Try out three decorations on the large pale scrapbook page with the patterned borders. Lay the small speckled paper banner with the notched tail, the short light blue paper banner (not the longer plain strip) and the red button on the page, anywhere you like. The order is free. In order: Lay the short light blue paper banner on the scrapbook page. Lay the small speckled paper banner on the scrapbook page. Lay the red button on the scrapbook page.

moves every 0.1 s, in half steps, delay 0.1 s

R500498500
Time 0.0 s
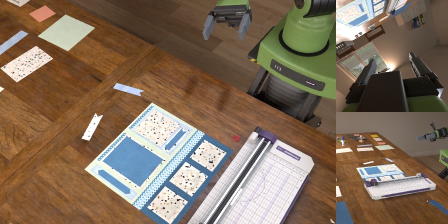C552 R534681461466507406589471466094e580633551

R496504500509498500500
R488514501522496501500
R479524502539494502500
R467532505551492504500
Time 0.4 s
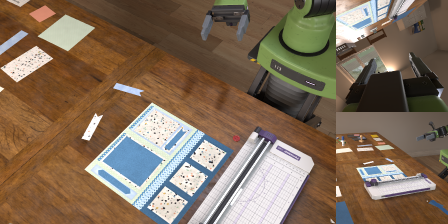C552 R533683461468517407590475464094e578629549

R449538510561490510500
R432540513566486519500
R412540510564486529500
R394540502557486539460
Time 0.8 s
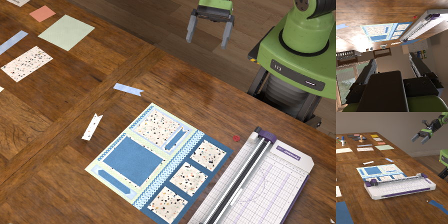C552 R520691463471553420594501467094e569611534

R387532497552486550460e439496450
R389516493547490557460e449500457
R397508490547492557500e454500452
R403508491552492555460e452498445
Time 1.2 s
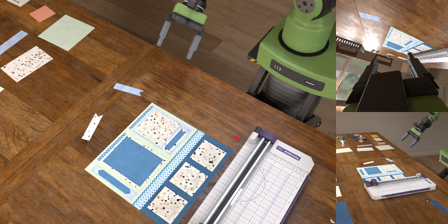C552 R494697462453566441586549486070e554608519

R408510493556490550468
R417512495559490544500
R427514497562488537500
R434516501565486532500
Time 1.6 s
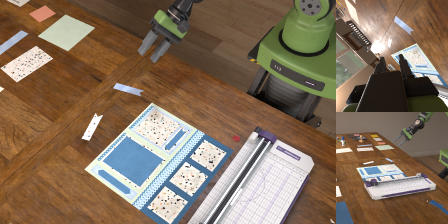C552 R477699460436567462567573514038e546608509

R445518506567486526500
R456524509570486521500
R466528511572484515500
R475532511573484509500
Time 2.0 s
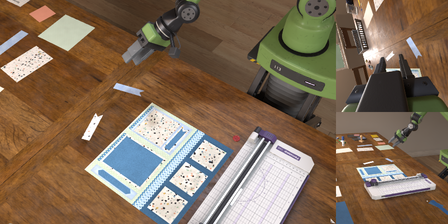C552 R465704461426566490548563561038e536610487

R485542513572484500500e465540414
R494558513573484494500e463556413
R501570512566486490500
R507576510556490488500
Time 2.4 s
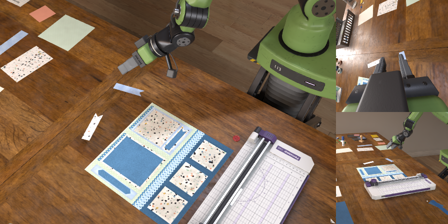C552 R462715462426566514538524589038e529621469

R510570511543494489500
R509554509529496494500
R508534506517498497500
hold
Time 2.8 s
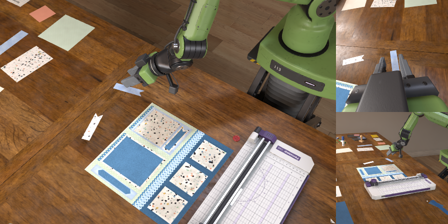C552 R463726463429565526536502593038e526630460

hold
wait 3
R504498502
hold
hold
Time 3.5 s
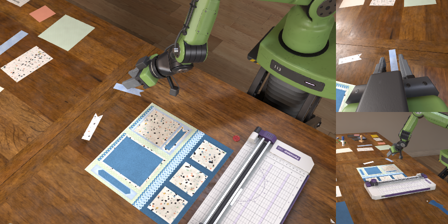C552 R463727463429565527536500593038e526633459

hold
R499500502
R497502503
R495506502
R495506502
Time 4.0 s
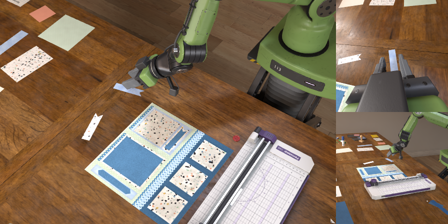C552 R462728463429565527536500593038e526634459

R495506502
R497508503
R497508503
R497508501
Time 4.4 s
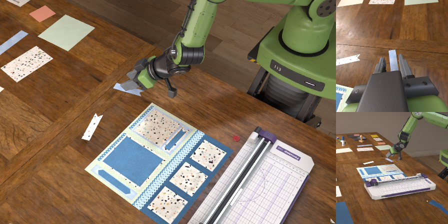C552 R461730464429565527536500593038e525636459

R497508501
R499508502
R499508502
R499510502
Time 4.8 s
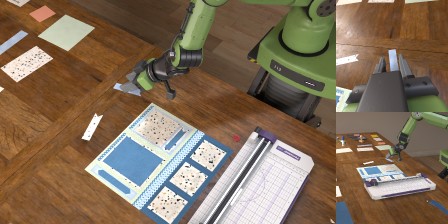C552 R461732464429565527536500593038e524638459

R499510502
R499508502
R500508500
R500510500
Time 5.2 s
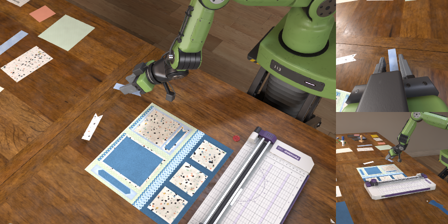C552 R460735464429565527536500593038e524640458

R502510501
R502508501
R502498501
hold
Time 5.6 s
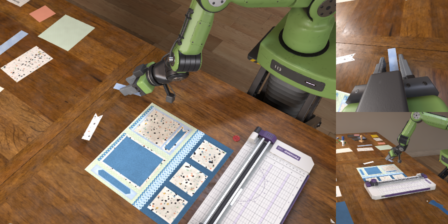C552 R460735464429565527536500593038e523641458

hold
hold
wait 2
R502500501499500497500
R502502501499502497484
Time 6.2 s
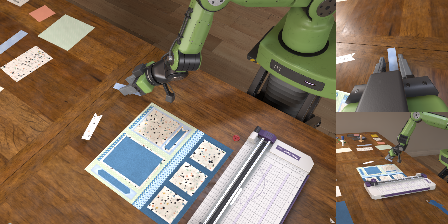C552 R460736464429565527536500593038e523641458

hold
hold
hold
hold
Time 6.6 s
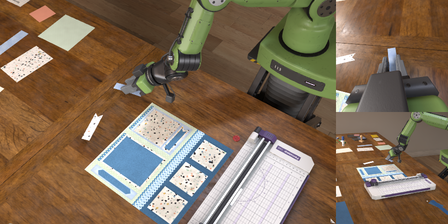C552 R460736464430566528537500593023e523641458

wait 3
R502494501
R502486501
R499472502
R501464503
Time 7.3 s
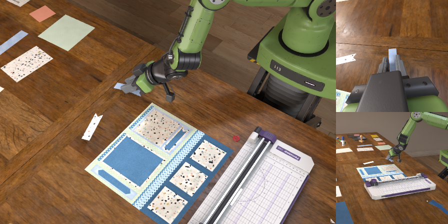C552 R460734464430566528537500593022e524640458

R502462501
R502468501
R499480502
hold
